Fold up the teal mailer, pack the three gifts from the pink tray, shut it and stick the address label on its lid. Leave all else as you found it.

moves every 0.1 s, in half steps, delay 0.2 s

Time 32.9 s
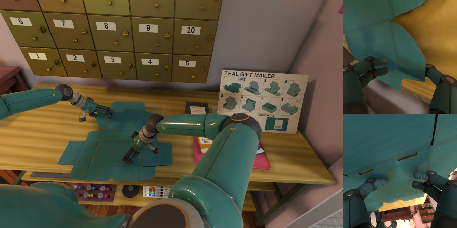C541 R461659364450586505472489405046t500469629i512532630m488531631e546576324 L421652418553581525417546531046t500533630i512469630m488469631e359583338

Rt500497503
Ri500496502
L500494500502502501500t500499500
Rt500497503i500496501 L500486497506506502500
L499474492510512503500
L500462484515520507500t500499500
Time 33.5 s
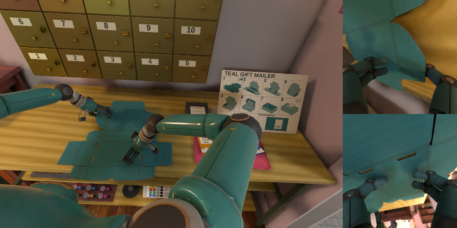C541 R461659364450586504472489405046t500468629i512532631m488531631e546576324 L421651417553581525417545532046t500532629i512469630m488469631e358583338

Rt500496503 L501454477522528511500
L503448471528534513500
L504446464530538515500t500498500
L504448459531540519500
L501454453531540522500t500498500
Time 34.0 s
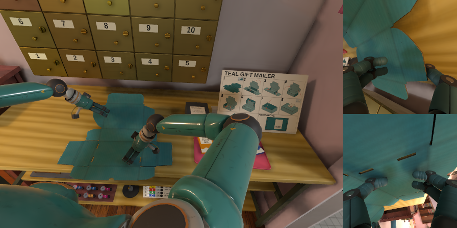C541 R461659364450586505472489405046t500468629i512532631m488531631e546576324 L422639411553580529424528559046t500533630i512469630m488469631e348576336

L499456449530540523500
L497460442526542525500
Rt500496502i500496500 L495462438520544525500t500499500
L493468434518546526500e475456484
L492476430515548526500
